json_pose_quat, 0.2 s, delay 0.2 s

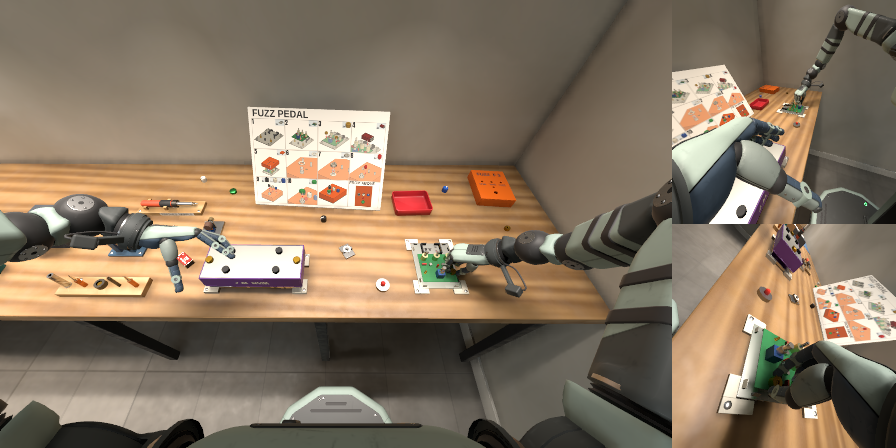R 454 -315 31, 1 0 -100, 50 87 1, 3, tips 9 29 105, 17 51 106, 6 38 59, -8 35 52. L 354 239 225, -56 -51 -66, -67 75 -1, 81, tips 13 10 103, 18 -89 104, 3 -89 105, -11 -90 102. Base. Head 0 52. Camera 129 0 644, 62 0 -78, 0 -100 0
{"right": {"position": [0.454, -0.315, 0.031], "rotation": [0.005, 0.258, 0.966, 0.001], "gripper": 0.003, "thumb": [0.009, 0.029, 0.105], "index": [0.017, 0.051, 0.106], "middle": [0.006, 0.038, 0.059], "ring": [-0.008, 0.035, 0.052]}, "left": {"position": [0.354, 0.239, 0.225], "rotation": [0.384, 0.323, -0.852, 0.151], "gripper": 0.081, "thumb": [0.013, 0.010, 0.103], "index": [0.018, -0.089, 0.104], "middle": [0.003, -0.089, 0.105], "ring": [-0.011, -0.090, 0.102]}, "base": [0.000, 0.000, 0.000], "head": [0.000, 0.900]}

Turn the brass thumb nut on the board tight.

{"right": {"position": [0.455, -0.316, 0.030], "rotation": [0.005, 0.259, 0.966, 0.001], "thumb": [0.014, 0.026, 0.105], "index": [0.013, 0.054, 0.106]}, "head": [-0.002, 0.899]}
